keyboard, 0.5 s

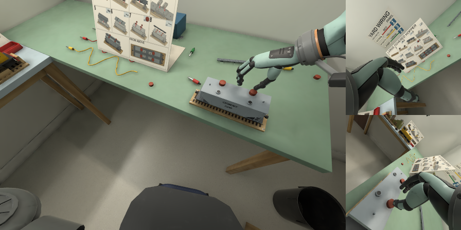R 199 282 252, -6 100 3, -88 -7 47, 30, tips 13 18 104, 18 61 105, 3 60 106. L -368 52 299, 0 100 0, -28 0 -96, 72, tips 13 3 104, 17 -82 105, 3 -82 105. Base. Camera 1200, -5 87 49, 100 6 0

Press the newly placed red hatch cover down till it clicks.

R> a2 f10 L> s1
